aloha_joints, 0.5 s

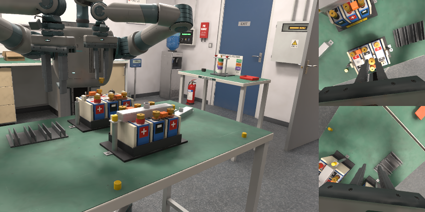R joints 114 39 -101 103 -71 90 -73, 584 -200 202, 0 0 -100, -71 -71 0, 44. L joints 111 16 -84 125 -67 89 109, 386 2 208, 0 1 -100, -1 -100 -1, 23. Torso joints 649. Base. Camera 1440 -287 378, -85 46 -26, 47 88 5
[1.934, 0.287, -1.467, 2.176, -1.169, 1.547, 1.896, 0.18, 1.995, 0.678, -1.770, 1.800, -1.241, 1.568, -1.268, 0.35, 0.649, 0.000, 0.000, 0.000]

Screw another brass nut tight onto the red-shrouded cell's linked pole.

[1.954, 0.106, -1.537, 2.213, -1.221, 1.407, 2.341, 0.07, 1.994, 0.677, -1.770, 1.800, -1.242, 1.566, -1.267, 0.35, 0.649, 0.000, 0.000, 0.000]
